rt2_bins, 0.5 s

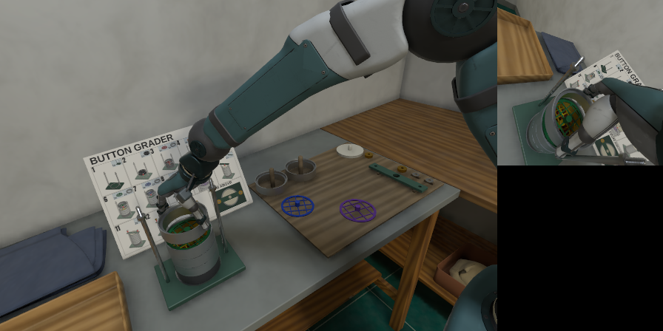R 644 166 178, 0 0 -100, 97 25 0, 96, tips 15 -15 122, 21 110 123, 4 107 125. Base. Camera 177 376 586, 63 -58 -51, -72 -68 -11

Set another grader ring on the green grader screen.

0 127 128 119 128 128 128 10 128 128 128 128 128 128 128 128 128 128 128 128
